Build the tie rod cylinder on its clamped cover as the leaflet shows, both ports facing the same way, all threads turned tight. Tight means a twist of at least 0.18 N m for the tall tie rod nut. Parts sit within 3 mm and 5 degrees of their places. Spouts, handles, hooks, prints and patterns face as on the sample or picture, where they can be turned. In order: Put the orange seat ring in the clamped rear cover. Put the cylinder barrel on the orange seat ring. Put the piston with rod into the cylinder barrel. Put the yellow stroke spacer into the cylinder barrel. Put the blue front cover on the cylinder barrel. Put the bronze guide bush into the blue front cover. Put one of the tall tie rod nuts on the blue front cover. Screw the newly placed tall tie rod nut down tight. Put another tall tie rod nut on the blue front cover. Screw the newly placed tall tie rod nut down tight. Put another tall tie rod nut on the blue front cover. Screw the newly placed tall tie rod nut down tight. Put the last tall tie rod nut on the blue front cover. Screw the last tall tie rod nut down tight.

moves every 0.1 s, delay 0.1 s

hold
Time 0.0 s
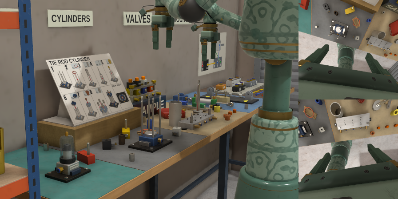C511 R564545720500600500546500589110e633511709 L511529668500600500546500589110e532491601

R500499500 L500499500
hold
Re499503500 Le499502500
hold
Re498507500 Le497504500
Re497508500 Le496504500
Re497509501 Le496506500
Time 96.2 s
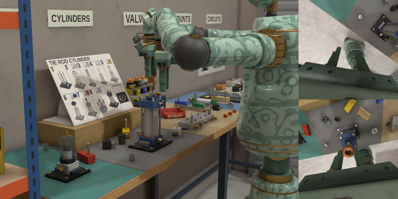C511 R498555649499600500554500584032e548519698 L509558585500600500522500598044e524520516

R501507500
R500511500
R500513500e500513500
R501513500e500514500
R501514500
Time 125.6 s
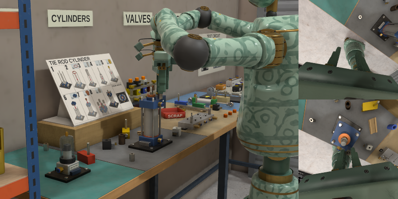C511 R507571652498600500494500600017e554496704 L509558585500600500522500598044e524520516

R503499501500555500500e503487492
R503499501500556500500e501495497
R503499501500543500500
R502499501500521500500e500500500
hold
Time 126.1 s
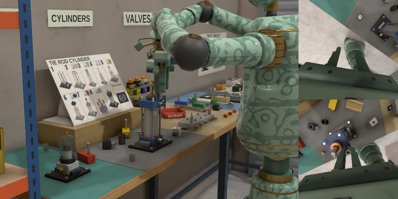C511 R507571652498600501577501564017e555491700 L509558585500600500522500598044e524520516

R502499500
hold
R502499500500499500510
R502499500500499500508
hold
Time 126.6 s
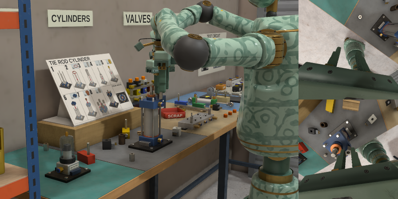C511 R507571652498600501581501559022e555491700 L509558585500600500522500598044e524520516

hold
R501499500500488500500
R501499500500467499500
R501499500500450499500
R500499500501445500500
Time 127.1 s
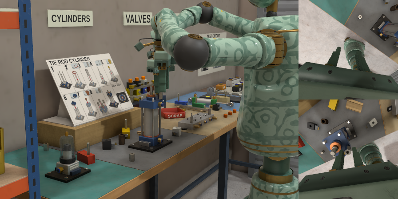C511 R507571652499600501566500575025e555493702 L509558585500600500522500598044e524520516

R500499500501445500500
R501499499500444500500
R501499500500444499500
R501500500501445500500
R500500500501445500500
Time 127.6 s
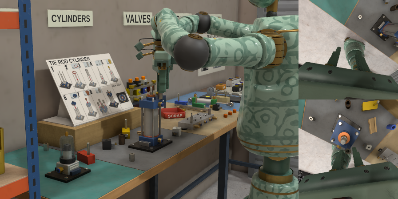C511 R507570652499600500472499596025e553504707 L509558585500600500522500598044e524520516

R501500500500444500500
R501500500500445499500
R501500500501445500500
R500500500501445500500
R501500499500444500500
